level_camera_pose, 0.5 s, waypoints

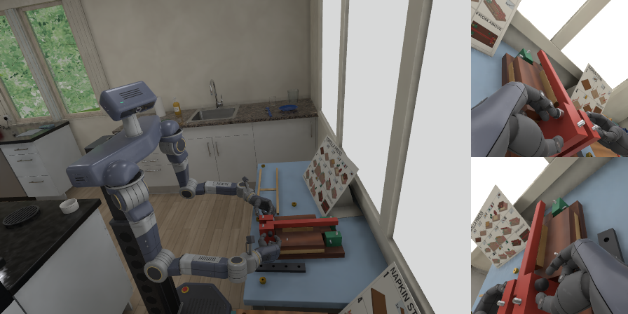R 41 779 831, 9 16 98, 96 25 -13, 17, tips 15 25 124, 15 70 125, 6 44 71, -10 41 64, -21 39 59. L 33 789 982, -8 14 -99, -100 0 8, 30, tips 15 -24 124, 23 -69 125, 6 -70 125, -10 -40 66, -21 -39 60. Base. Camera 887, -6 43 90, 99 13 0
R510695458509516598596525487017t500500500i500500500m500500500r500500500l500500500 L508697496492514401400500508030t500500500i500500500m500500500r500500500l500500500 B500500500

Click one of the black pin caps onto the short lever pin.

R505694456508516598596525488017t501500500m500499503r500500502l500500501 L508697495492514401400500508030r500499499
